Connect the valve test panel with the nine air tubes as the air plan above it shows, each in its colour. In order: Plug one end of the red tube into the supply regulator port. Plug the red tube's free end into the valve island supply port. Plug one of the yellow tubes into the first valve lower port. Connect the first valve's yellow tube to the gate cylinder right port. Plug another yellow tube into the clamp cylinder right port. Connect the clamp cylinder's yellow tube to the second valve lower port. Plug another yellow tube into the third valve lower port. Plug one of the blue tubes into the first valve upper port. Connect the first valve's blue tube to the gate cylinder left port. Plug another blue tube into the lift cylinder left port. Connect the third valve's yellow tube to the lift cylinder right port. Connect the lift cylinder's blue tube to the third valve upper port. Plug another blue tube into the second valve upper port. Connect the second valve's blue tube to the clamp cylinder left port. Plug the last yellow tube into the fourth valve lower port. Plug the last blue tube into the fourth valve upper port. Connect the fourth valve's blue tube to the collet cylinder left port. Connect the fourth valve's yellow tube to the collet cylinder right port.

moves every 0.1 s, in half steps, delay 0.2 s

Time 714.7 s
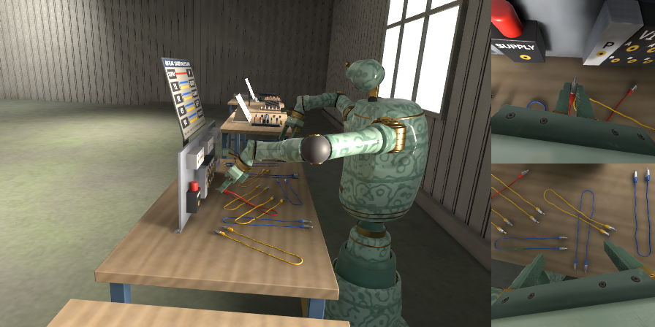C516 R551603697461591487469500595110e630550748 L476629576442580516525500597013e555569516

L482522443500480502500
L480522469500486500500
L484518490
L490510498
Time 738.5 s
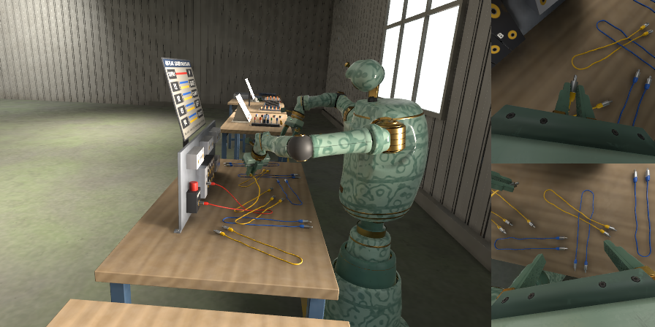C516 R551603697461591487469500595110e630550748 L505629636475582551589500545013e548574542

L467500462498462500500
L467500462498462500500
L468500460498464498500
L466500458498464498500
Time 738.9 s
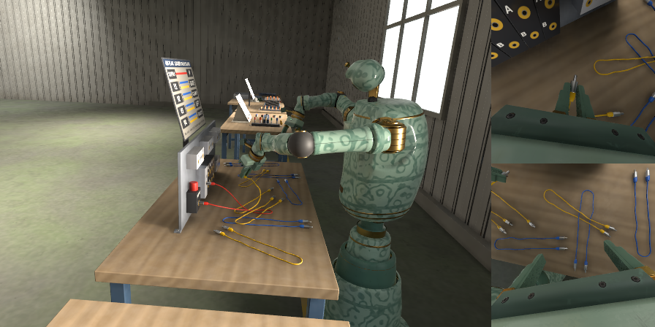C516 R551603697461591487469500595110e630550748 L497629627462583541573500568013e548571540

L466498460500462500500
L470498461500462500500
L470500461498462500500
L469502463498462500500
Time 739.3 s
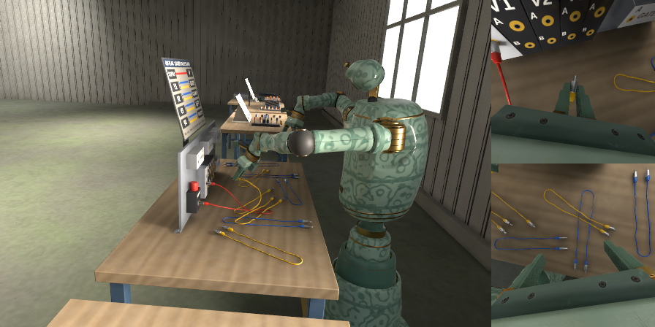C516 R551603697461591487469500595110e630550748 L490629618453583529551500586013e548569539

L468506468498464498500
L466510476500466498500
L466518486500470500500
L466520495500478500500
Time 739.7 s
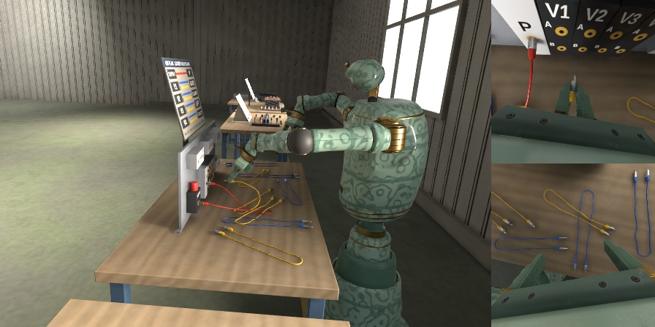C516 R551603697461591487469500595110e630550748 L483630610448584514525500597013e547569542

L473516500500488500500
L483510502
L492504500
L498500500500500502500
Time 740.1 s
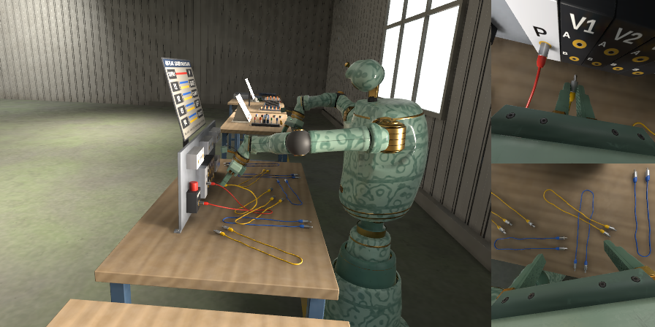C516 R551603697461591487469500595110e630550748 L475634609447585505508499600013e547572549

hold
hold
hold
L493498496500498500500
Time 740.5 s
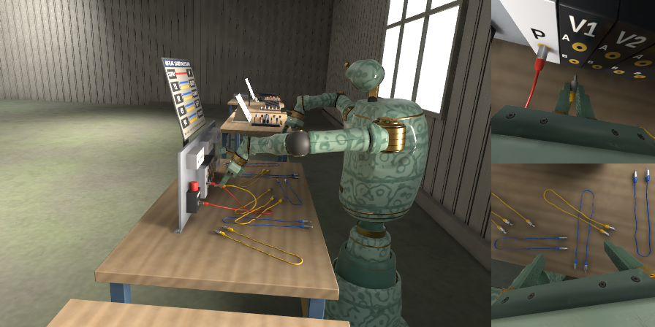C516 R551603697461591487469500595110e630550748 L474635609446584504507500600013e547572550

L481498492
L475498491500498502500
L475498493
L476498497
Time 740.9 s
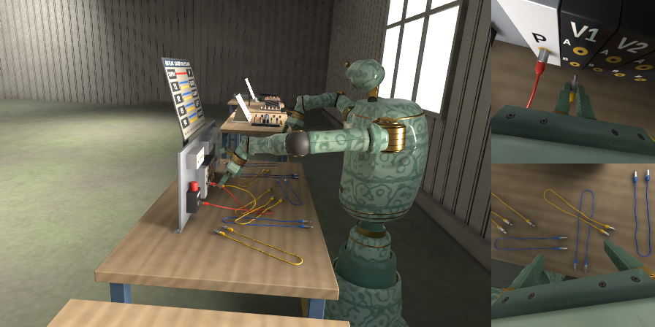C516 R551603697461591487469500595110e630550748 L473635608446584504506500600013e547573551

L479498502
L481500502
L482500500500500502500
L480500500
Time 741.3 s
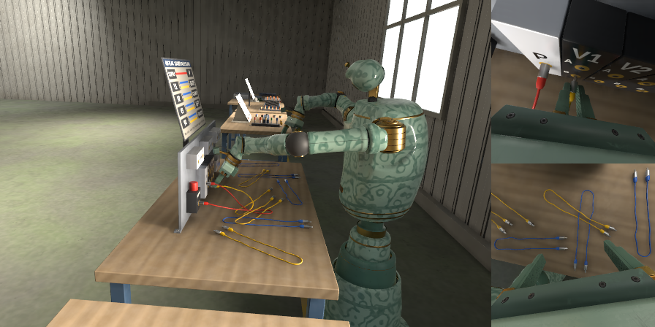C516 R551603697461591487469500595110e630550748 L467634607446584503506500600013e547574555

L477500501
L480498500501500504500
L484498500
L494498499
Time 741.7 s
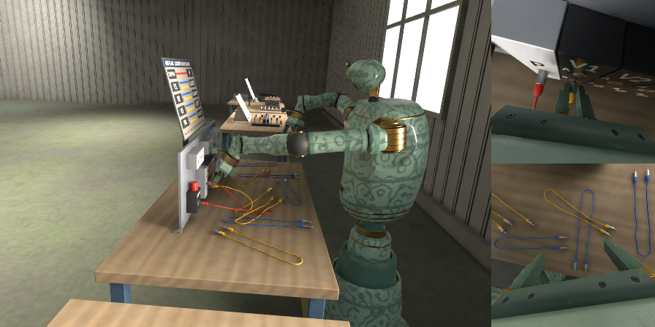C516 R552603697461591487469500595110e630550748 L465635607447584503506500600013e548575560

L502498498
L502498498500500502500e497490493
L502498500
hold
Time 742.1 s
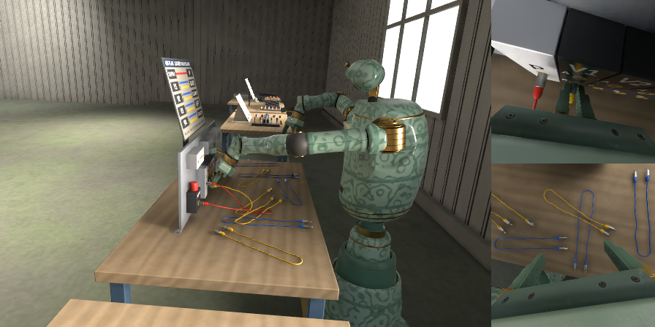C516 R551603697461591487469500595110e630550748 L464635607445584503506500600013e548575558

hold
L502498500500500500510
hold
hold
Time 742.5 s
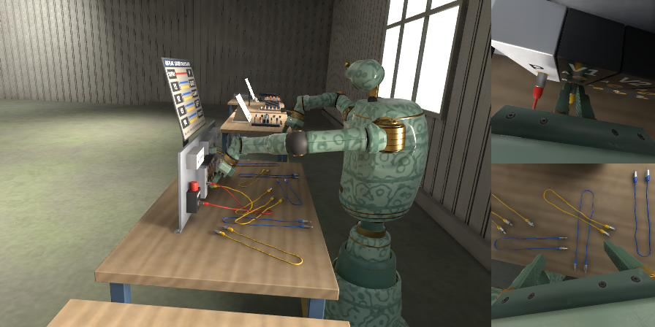C516 R551603697461591487469500595110e630550748 L464635607445584503506500600013e548574559

hold
L500500498
L500500498501500504500
L502502498502502509477
hold
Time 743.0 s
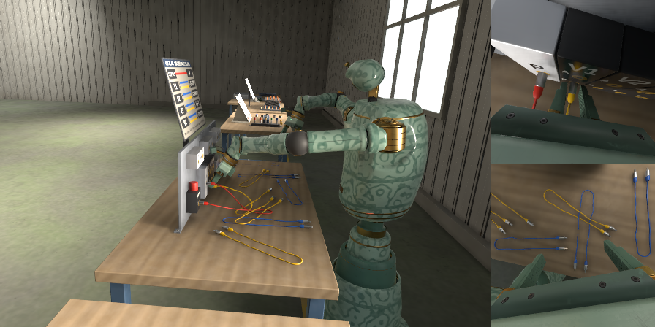C516 R551603697461591487469500595110e630550748 L464635607445584503506500600023e548574559

hold
hold
hold
hold
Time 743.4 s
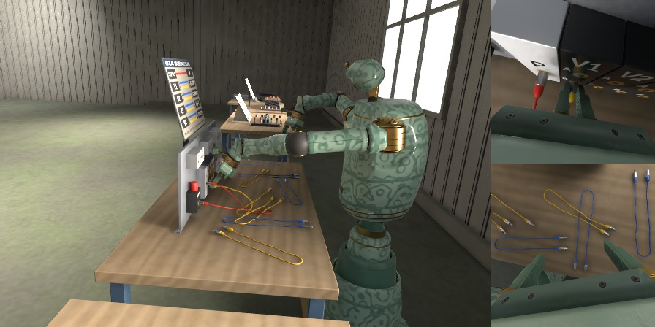C516 R551603697461591487469500595110e630550748 L464635607442582504507500600013e548574556

L496500499
L492500500500498498500
L484500500498498498500
L479500502498498500500
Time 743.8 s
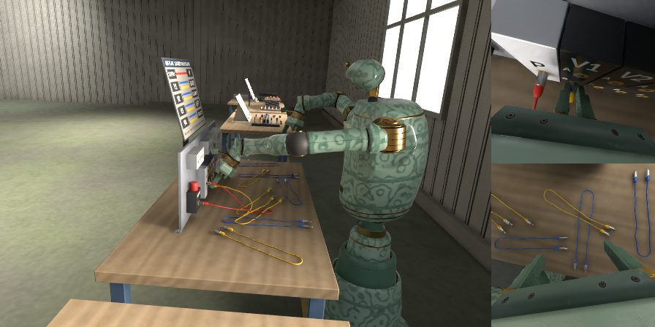C516 R551603697461591487469500595110e630550748 L464635607443582504507499600013e548574556

L475502501
L475502501501496504500
L478502499503498505500
L478502499503500505500
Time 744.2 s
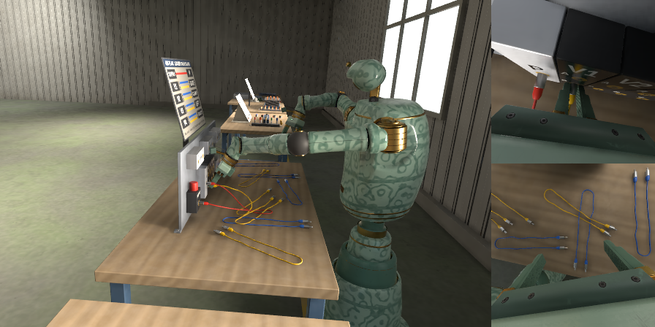C516 R552602697461591487469500595110e630550748 L464635607445584503505500600013e548575561

L478502499501502504500
hold
L478502499502500502500
L478500499502498500500
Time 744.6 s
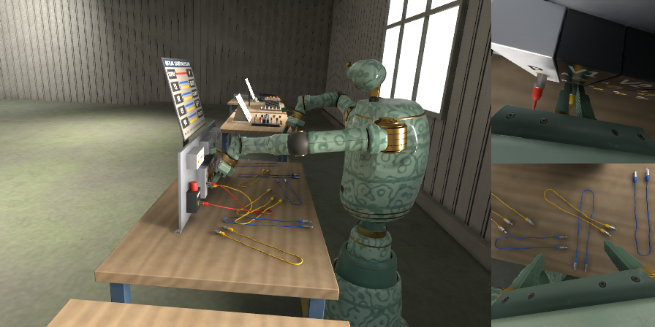C516 R552602697461591487469500595110e630550748 L464635607446584503506500600013e548575562

L480502500501498504500
L484502500
L492502500
L498502500
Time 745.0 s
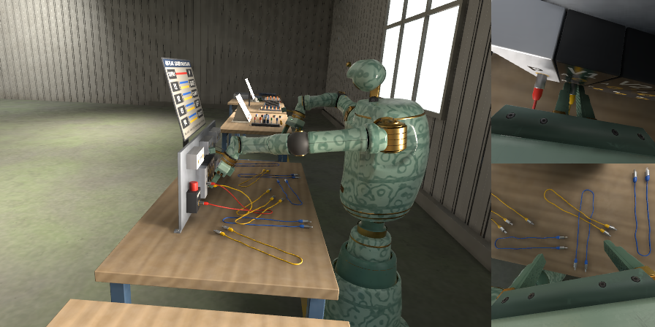C516 R552602697461591487469500595110e630550748 L464635607447585503506500600013e548575562

L500502500
hold
hold
hold
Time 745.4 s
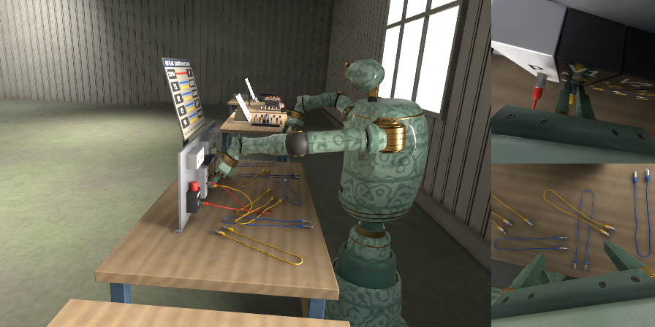C516 R551603697461591487469500595110e630550748 L464635607445584503505500600013e548574559

hold
L500502500500500500512
hold
hold
L504494499
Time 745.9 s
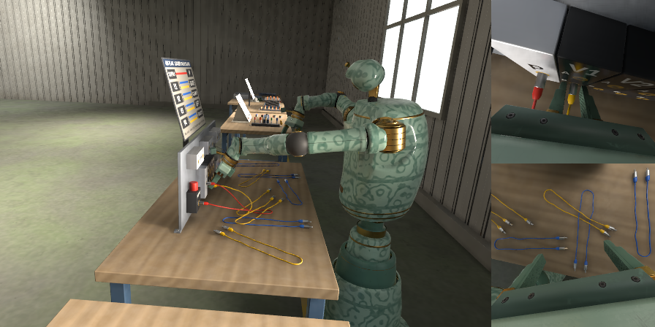C516 R551603697461591487469500595110e630550748 L464635607445583503505500600025e548575559

L511486498
L521476496
L533466497
L548458496e496460452
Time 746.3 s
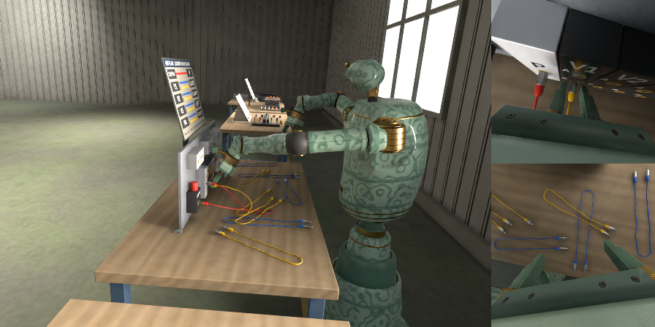C516 R551603697461591487469500595110e630550748 L465633607445583503505500600025e548574557

L562456495
L575456492
L586456492
L590456493
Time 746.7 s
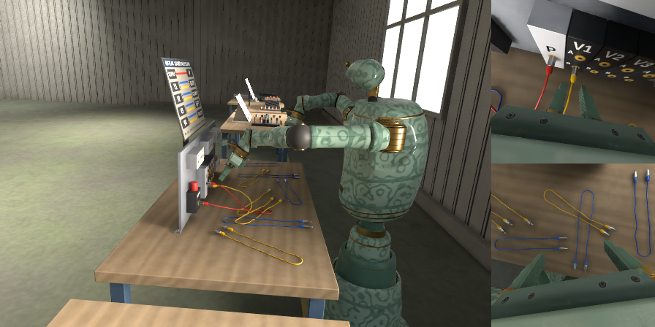C516 R551603697461591487469500595110e630550748 L477624606444583503506500600025e547566547

L593456494498500498503
L592460493e510448472
L586462492e511448478
L567468494e509462488
